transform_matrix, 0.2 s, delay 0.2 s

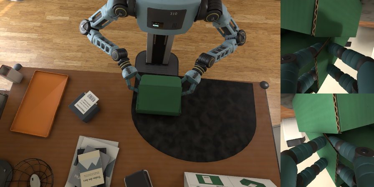R 481 -113 108, 81 55 -21, -53 83 16, 0, tips 19 -8 130, 19 7 132, -19 9 131, -19 -7 130. L 482 110 110, 80 -56 -21, 54 83 -15, 2, tips 19 8 130, 19 -10 132, -19 -11 132, -19 7 130. Base. Camera 817 -61 980, -34 -5 -94, -9 100 -2
right matrix: -0.259 -0.528 0.809 0.481 0.016 0.835 0.550 -0.113 -0.966 0.156 -0.208 0.108; gripper: 0.000; thumb: 0.019 -0.008 0.130; index: 0.019 0.007 0.132; middle: -0.019 0.009 0.131; ring: -0.019 -0.007 0.130
left matrix: -0.260 0.536 0.803 0.482 -0.005 0.831 -0.556 0.110 -0.966 -0.149 -0.213 0.110; gripper: 0.002; thumb: 0.019 0.008 0.130; index: 0.019 -0.010 0.132; middle: -0.019 -0.011 0.132; ring: -0.019 0.007 0.130
base: 0.000 0.000 0.000

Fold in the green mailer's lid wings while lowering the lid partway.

right matrix: -0.258 -0.537 0.804 0.481 0.023 0.828 0.560 -0.113 -0.966 0.162 -0.201 0.107; thumb: 0.019 0.000 0.128; index: 0.019 -0.011 0.122; middle: -0.019 -0.011 0.120; ring: -0.019 0.004 0.126
left matrix: -0.259 0.544 0.798 0.482 -0.008 0.825 -0.565 0.109 -0.966 -0.153 -0.210 0.110; gripper: 0.018; thumb: 0.019 0.017 0.131; index: 0.019 -0.017 0.131; middle: -0.019 -0.017 0.131; ring: -0.019 0.018 0.130
